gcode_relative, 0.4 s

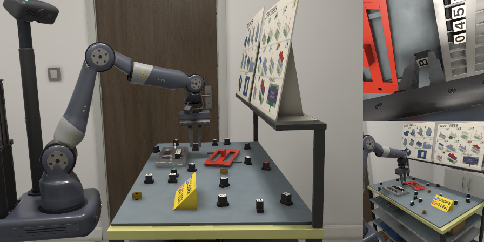R 538 57 63, 0 0 -100, -99 11 0, 18. Base. Camera 351 -1225 342, 11 98 -15, 99 -11 -4

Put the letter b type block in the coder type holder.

G91 G1 X-50.2 Y10.4 Z12.7 A0.1 B-0.2 C-2.7 S9.6
